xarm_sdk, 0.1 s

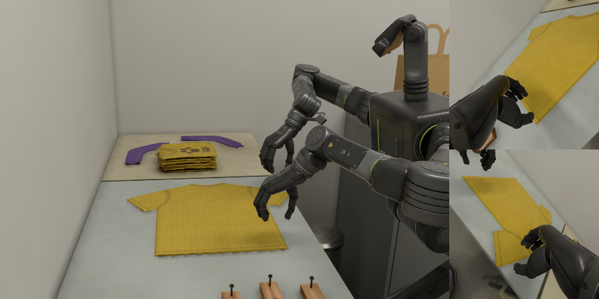R 382 -166 89, 0 0 -100, 94 34 0, 43, tips 15 17 125, 21 75 126, 4 75 126, -12 75 122, -28 77 109. L 461 145 84, 0 0 -100, -96 26 0, 38, tips 15 -20 125, 21 -73 125, 4 -73 125, -12 -73 122, -27 -75 109. Base. Camera 716 1143 587, -11 -94 -31, -99 12 1
right.set_servo_cartesian([381.5, -166.5, 89.1, -179.8, -0.1, 110.1])
right.set_gripper_position(382)
right.move_thumb(15.1, 16.8, 124.8)
right.move_index(20.6, 74.8, 125.7)
right.move_middle(4.2, 75.0, 125.7)
right.move_ring(-12.2, 75.4, 121.6)
right.move_little(-27.5, 77.0, 109.2)
left.set_servo_cartesian([461.0, 144.9, 84.1, 179.7, -0.1, -105.2])
left.set_gripper_position(338)
left.move_thumb(15.3, -19.8, 124.6)
left.move_index(20.8, -72.7, 125.5)
left.move_middle(4.3, -73.1, 125.3)
left.move_ring(-12.2, -73.3, 121.6)
left.move_little(-27.5, -75.1, 109.2)
base.move(0.0, 0.0, 0.0)

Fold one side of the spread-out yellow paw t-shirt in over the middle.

right.set_servo_cartesian([381.8, -155.7, 61.1, -179.9, -0.1, 110.0])
right.set_gripper_position(229)
right.move_thumb(16.1, 32.8, 121.8)
right.move_index(20.6, 65.8, 123.7)
right.move_middle(4.2, 70.0, 123.7)
right.move_ring(-12.2, 73.9, 121.6)
right.move_little(-27.5, 76.4, 109.2)
left.set_servo_cartesian([458.6, 152.3, 58.1, 179.8, -0.1, -105.2])
left.set_gripper_position(275)
left.move_thumb(15.3, -20.8, 124.5)
left.move_index(20.8, -71.7, 125.5)
left.move_middle(4.3, -72.1, 125.3)
left.move_ring(-12.2, -73.0, 121.6)
left.move_little(-27.4, -74.7, 109.2)
base.move(-0.1, 0.2, 0.0)
